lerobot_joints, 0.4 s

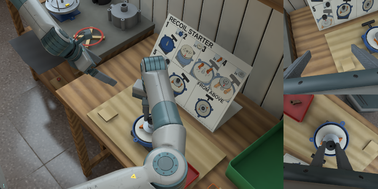R joints 93 15 -89 84 -87 92 -147, 648 -15 123, 0 0 -100, -59 81 0, 29. L joints 124 48 -123 135 -117 67 93, 585 229 184, 59 -1 -81, -2 -100 0, 128. Torso joints 629. Base. Camera 265 -604 1089, 32 56 -76, 87 -50 0
{"right_j1.pos": 93.5, "right_j2.pos": 14.9, "right_j3.pos": -89.2, "right_j4.pos": 83.8, "right_j5.pos": -87.2, "right_j6.pos": 92.0, "right_j7.pos": -147.0, "right_grip.pos": 23, "left_j1.pos": 124.3, "left_j2.pos": 47.6, "left_j3.pos": -123.1, "left_j4.pos": 135.4, "left_j5.pos": -117.3, "left_j6.pos": 67.0, "left_j7.pos": 93.1, "left_grip.pos": 100, "t1.pos": 629.2, "forward.pos": 0.0, "left.pos": 0.0, "turn_left.pos": 0.0}

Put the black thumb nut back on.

{"right_j1.pos": 92.6, "right_j2.pos": 14.7, "right_j3.pos": -89.2, "right_j4.pos": 83.5, "right_j5.pos": -87.5, "right_j6.pos": 91.8, "right_j7.pos": -157.8, "right_grip.pos": 16, "left_j1.pos": 124.3, "left_j2.pos": 47.6, "left_j3.pos": -123.1, "left_j4.pos": 135.4, "left_j5.pos": -117.3, "left_j6.pos": 67.0, "left_j7.pos": 93.1, "left_grip.pos": 100, "t1.pos": 629.2, "forward.pos": 0.0, "left.pos": 0.0, "turn_left.pos": 0.0}
